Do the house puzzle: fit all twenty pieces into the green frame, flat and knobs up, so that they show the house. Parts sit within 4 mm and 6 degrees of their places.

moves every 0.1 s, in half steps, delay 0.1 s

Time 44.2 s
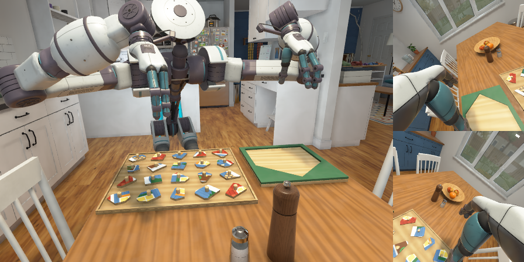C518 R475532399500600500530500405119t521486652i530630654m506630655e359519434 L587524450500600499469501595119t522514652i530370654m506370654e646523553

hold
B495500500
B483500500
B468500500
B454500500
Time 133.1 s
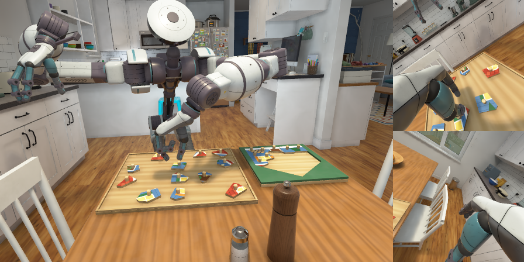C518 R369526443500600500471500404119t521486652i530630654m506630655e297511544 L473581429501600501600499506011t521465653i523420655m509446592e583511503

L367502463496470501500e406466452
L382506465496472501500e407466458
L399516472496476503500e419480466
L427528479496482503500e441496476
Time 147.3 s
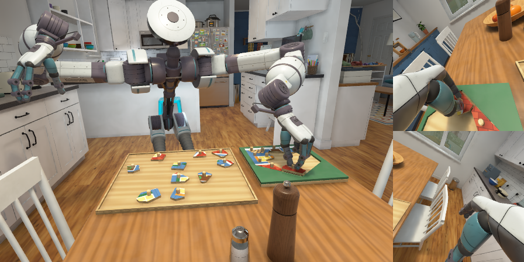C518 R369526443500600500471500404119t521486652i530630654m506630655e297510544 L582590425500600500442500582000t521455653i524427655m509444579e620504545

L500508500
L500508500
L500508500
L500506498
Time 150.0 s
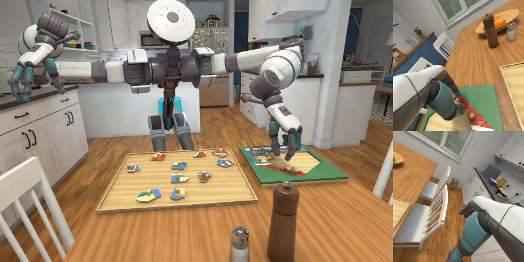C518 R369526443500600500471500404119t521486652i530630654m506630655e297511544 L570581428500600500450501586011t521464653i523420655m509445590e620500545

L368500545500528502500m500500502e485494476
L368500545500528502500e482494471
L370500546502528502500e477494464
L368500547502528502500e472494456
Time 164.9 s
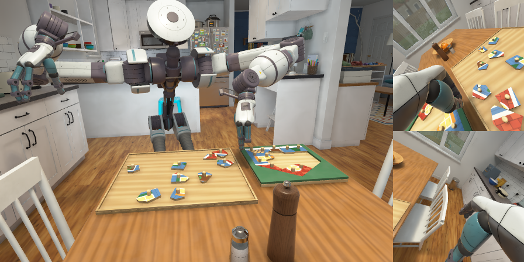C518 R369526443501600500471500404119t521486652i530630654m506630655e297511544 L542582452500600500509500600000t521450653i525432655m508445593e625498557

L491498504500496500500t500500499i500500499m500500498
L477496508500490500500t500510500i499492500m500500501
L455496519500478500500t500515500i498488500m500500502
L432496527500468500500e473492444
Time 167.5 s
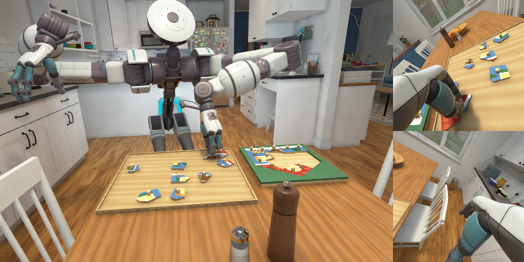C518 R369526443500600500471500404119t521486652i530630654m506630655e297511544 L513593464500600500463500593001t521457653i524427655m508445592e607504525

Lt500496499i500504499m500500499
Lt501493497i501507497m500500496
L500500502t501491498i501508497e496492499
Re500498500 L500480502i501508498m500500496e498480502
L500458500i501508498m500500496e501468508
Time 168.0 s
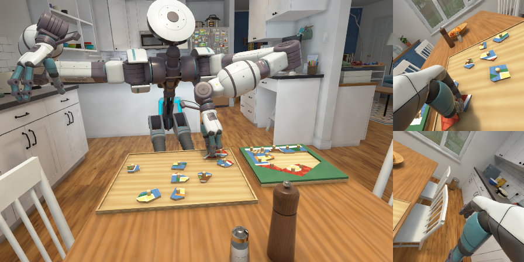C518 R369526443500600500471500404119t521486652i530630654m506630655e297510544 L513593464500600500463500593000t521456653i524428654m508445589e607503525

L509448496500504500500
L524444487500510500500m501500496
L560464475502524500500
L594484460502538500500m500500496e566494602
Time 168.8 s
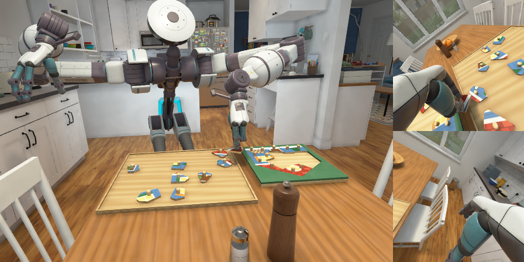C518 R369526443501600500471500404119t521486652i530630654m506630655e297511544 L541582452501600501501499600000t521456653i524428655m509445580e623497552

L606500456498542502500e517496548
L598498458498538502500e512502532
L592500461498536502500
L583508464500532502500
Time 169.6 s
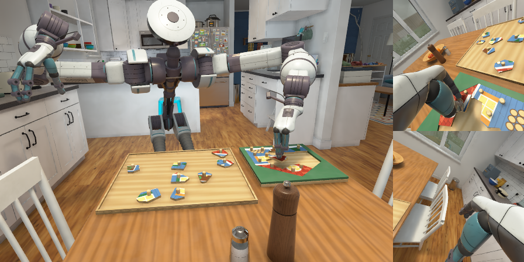C518 R369526443500600500471500404119t521486652i530630654m506630655e297511544 L575586437499600500547500588000t521456653i524428655m509445579e628502562

L504516499
L500508500
hold
hold
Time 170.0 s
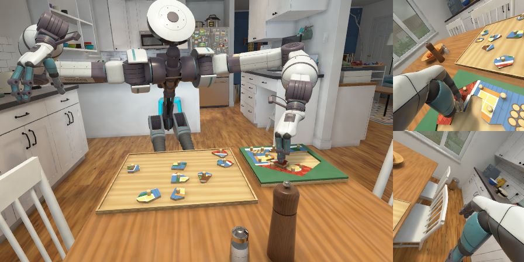C518 R369526443500600500471500404119t521486652i530630654m506630655e297510544 L576589437500600500548501588000t521456653i524428655m509445579e628504562

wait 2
L498500500500506500500
L498502498500508500500
L500506498502506500500
L500508498
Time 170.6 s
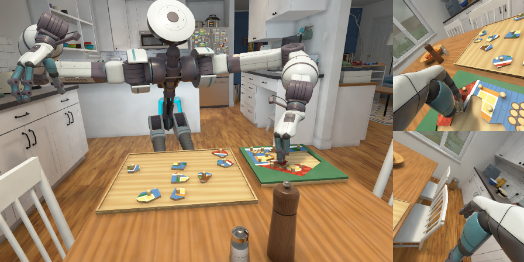C518 R369526443500600500471500404119t521486652i530630654m506630655e297510544 L576590437500600499551501586000t521456653i524428655m509445579e628505561

L500510498
L500510498500502500500
L500506498
L499504496500504500500
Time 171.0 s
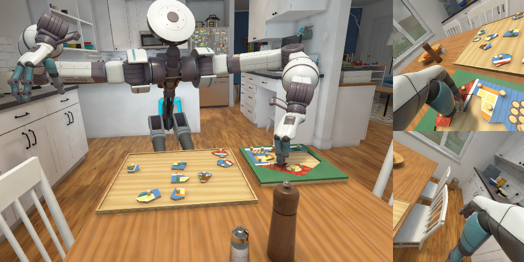C518 R369526443500600500471500404119t521486652i530630654m506630655e297510544 L576592436500600500552500585000t521456653i524428655m509445579e627506560

L499502496
L501502496
hold
hold
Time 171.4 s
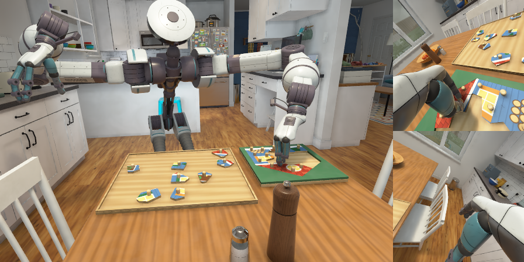C518 R369526443500600500471500404119t521486652i530630654m506630655e297510544 L576592436500600500554500584000t521456653i524428655m509445579e627506559

hold
L500500500t501496499i501504499
Lt500501500i500501500
L500498500i500499500
hold
Lt500501500i500499500
Li500499500
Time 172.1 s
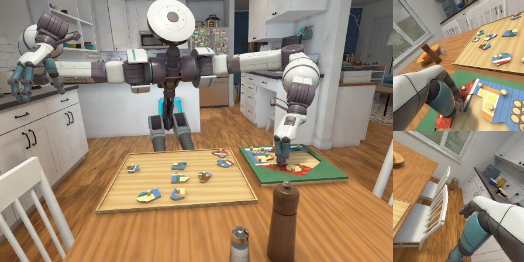C518 R369526443500600500471500404119t521486652i530630654m506630655e297510544 L576592436500600500554500584001t521458653i524427655m509445579e627506559

L500496500t500505500i499494500m500500501
L500492500t500506500i499493500m500502504
L500478500m500501509
L498466498500502500500m500500506e501486506
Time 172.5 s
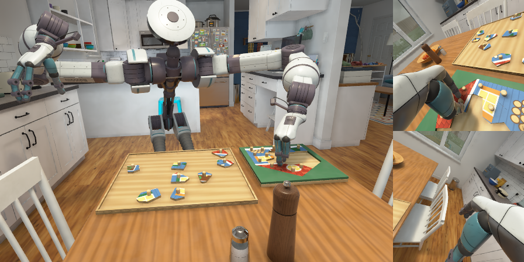C518 R369526443500600500471500404119t521486652i530630654m506630655e297510544 L576591436500600500554500584007t521462653i523422655m509446580e627506559

L491456496m500500504e498476500
L476458490500502500500m500500503
L445470476500506500500
L414488463500510500500m499500503e472488438
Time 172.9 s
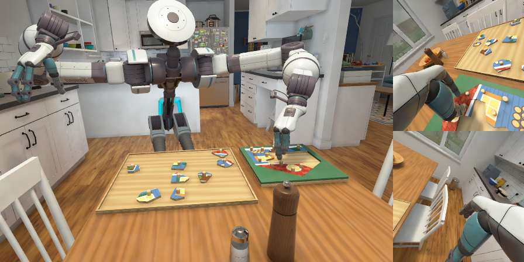C518 R369526443500600500471500404119t521486652i530630654m506630655e297511544 L574583435500600500555500584011t521464653i523419655m509446588e627502559

L390498453500512500500m499500503e460486416
L379500449500512500500e453486411
L375500450500514500500m500499502e444492407
L377500450500514500500m500499502e440494407
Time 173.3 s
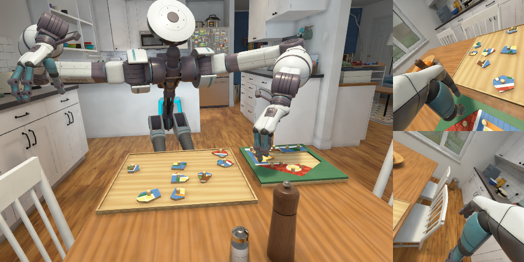C518 R369526443500600500471500404119t521486652i530630654m506630655e297511544 L552581426500600500561500579011t521464653i523419655m508447591e619500543

L377500450498512500500e437494412
L377502450498512500500e433500415
L376498448498514500500e428502416
L376498448498514500500e421510415
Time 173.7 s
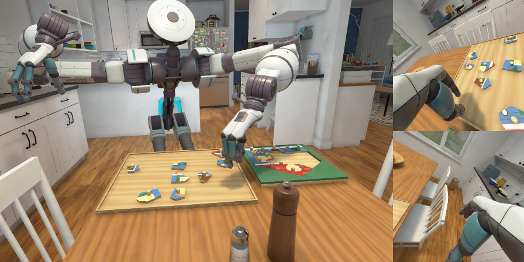C518 R369526443500600500471500404119t521486652i530630654m506630655e297511544 L526581415500600501568500573011t521464653i523419655m508446593e605499524

L377498450498512500500e418512420
L381504453498512500500e417516426
L392508455498512500500e421516437
L410516462498510500500e427520444
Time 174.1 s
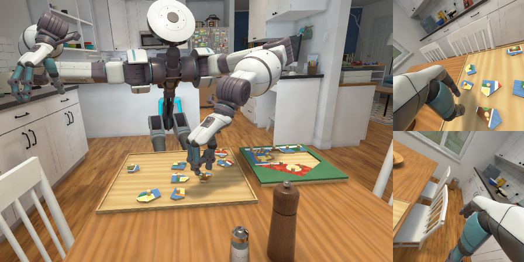C518 R369526443500600500471500404119t521486652i530630654m506630655e297511544 L500581405500600501575500566011t521464653i523419655m508446593e588501507

L434524474498506500500
L458528483498504500500
L480524491
L493512495
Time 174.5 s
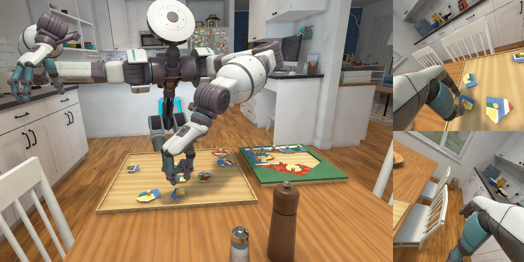C518 R369526443500600500471500404119t521486652i530630654m506630655e297510544 L485586399500600501579499562011t521464653i523419655m508446593e576506498

hold
hold
hold
hold
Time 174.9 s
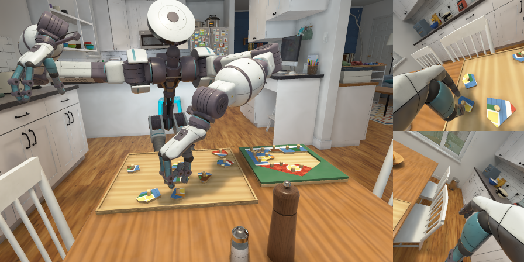C518 R369526443500600500471500404119t521486652i530630654m506630655e297510544 L484587398500600500579500561011t521464653i523419655m508446593e575507498

hold
L500508500
L500514500t500499500i500503500
L498520500t500495500i500506500
L500520500
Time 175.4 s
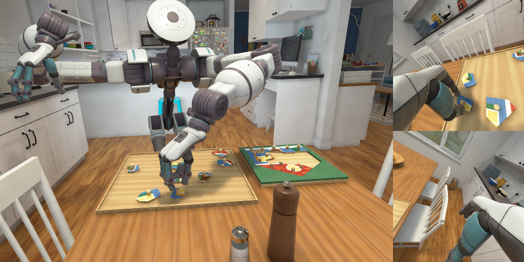C518 R369526443500600500471500404119t521486652i530630654m506630655e297510544 L484589398500600500579500561010t521464653i523421655m508446593e575508498

L500520500t500496500i501506500
L500514500t500496500i501506500
L500510500t500496500i501506500
L500506500t500496500i501507500
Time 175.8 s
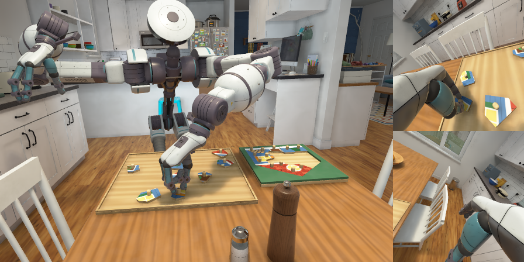C518 R369526443500600500471500404119t521486652i530630654m506630655e297510544 L484593398500600500579500561001t521458653i524428656m508446593e575510497

L500504500t500498499i500504498m500500499
Lt501495498i501507497m500500497
Lt502491497i502510496m500501496
L500500500i502509497m500500496e498494498
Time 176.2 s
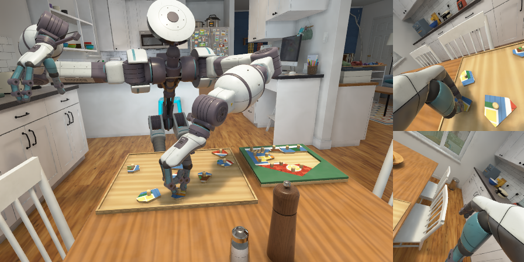C518 R369526443500600500471500404119t521486652i530630654m506630655e297510544 L484593398500600500579500561000t521458653i524430655m508446591e575511497

L500482500t501490497m500500496e500482502
L502460502i501509497m500500496e503472504
L511444504500494500500m500500496
L523446512500484500500
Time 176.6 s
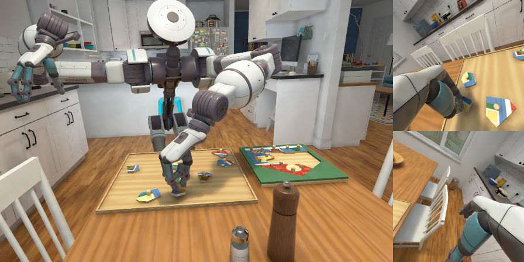C518 R369526443500600500471500404119t521486652i530630654m506630655e297511544 L484588398500600500579500562000t521457653i525430655m508446586e575508498

L552466527500468500500m501500496
L577484543500452500500e548404552
L588496549500444500500t502491498m500500496e539392556
L586496549500446500500e540424554
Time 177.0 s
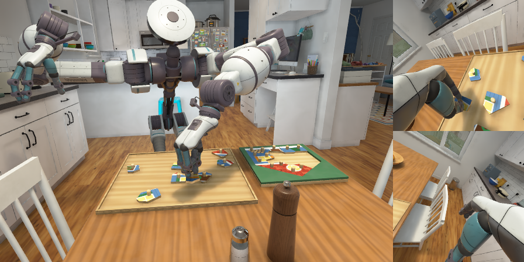C518 R369526443501600500471500404119t521486652i530630654m506630655e297510544 L496582405500600500560500580000t521457653i524430655m509446582e582493505

L582500550502446500500m500499498e561486554
L593500552502440500500e589540565
L613504561502428500500e588546569
L628502568500418498500e572520570
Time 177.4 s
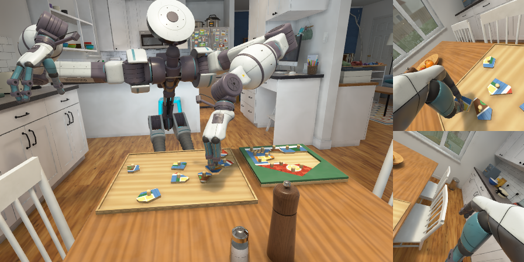C518 R368526443501600500471500404119t521486652i530630654m506630655e297510544 L515582415499600500521500598000t521457653i524430655m509445579e595487517

L629498572500416498500e557504567
L627498572502416498500e548498562
L629500572504416497500e538498554
L627500570503418495500e531496547
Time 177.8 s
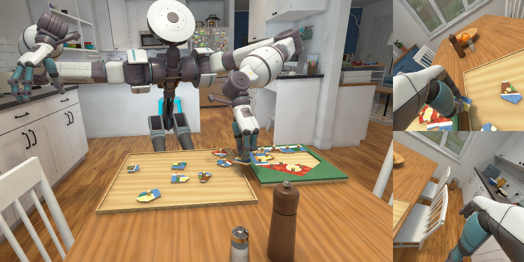C518 R369526443501600500471500404119t521486652i530630654m506630655e297511544 L542582430498600499462500592000t521457653i524430655m509445579e610490533

L622502567503422495500e526496542
L607508560504432497500e520504533
L584514546504444497500e514510520
L559526532504460497500e507514507
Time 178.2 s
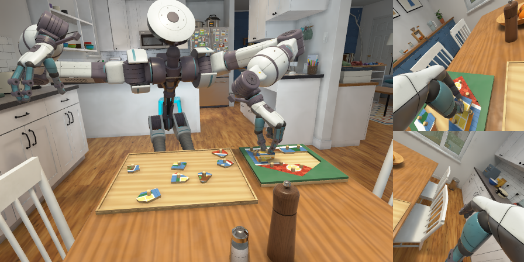C518 R369526443501600500471500404119t521486652i530630654m506630655e297511544 L566583443498600498421500561000t521457653i524430655m509445579e617491543

L534536518504476497500e501514496
L516534509
L505522503504496497500
L502508500
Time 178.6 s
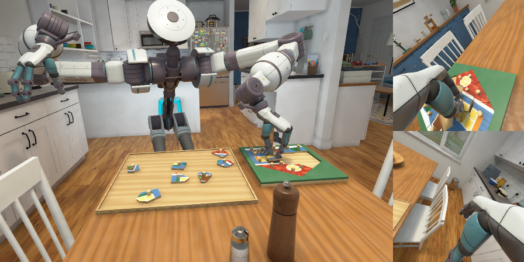C518 R369526443500600500471500404119t521486652i530630654m506630655e297510544 L573589447499600500412500548000t521457653i524430655m509445579e618494544

L500502500
hold
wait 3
L500502500
L500502498
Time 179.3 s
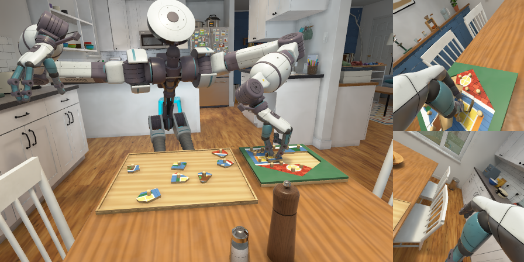C518 R369526443500600500471500404119t521486652i530630654m506630655e297510544 L573590447500600500412500548000t521457653i524430655m509445579e618494543

L500506498
L500508500
L500510500
L500510500
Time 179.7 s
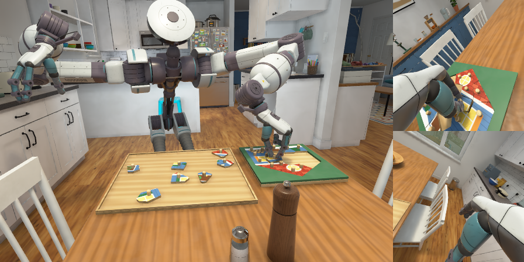C518 R369526443500600500471500404119t521486652i530630654m506630655e297510544 L573591447500600500412500548000t522457653i524430655m509445579e618495543

L498510498
L496512499
L496512499
L496512499
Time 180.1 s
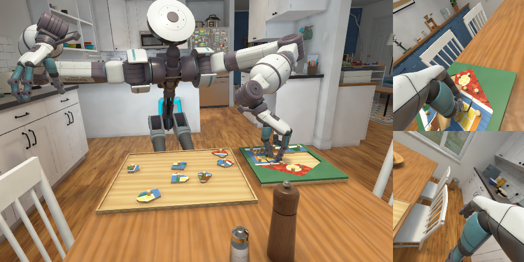C518 R369526443500600500471500404119t521486652i530630654m506630655e297510544 L572591446500600500412500548000t521456653i524429655m509445579e618495542

hold
hold
hold
hold
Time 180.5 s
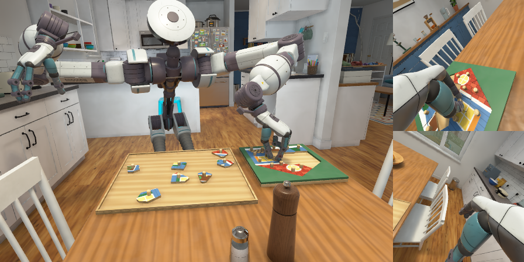C518 R369526443500600500471500404119t521486652i530630654m506630655e297510544 L572592446500600500412500548000t521457653i524429655m509445579e617496542

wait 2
L498500500t502496499i501505499
Lt501500500i500500501
L500498500t500501500i500499500
Lt500501500
Lt500501500i500500499
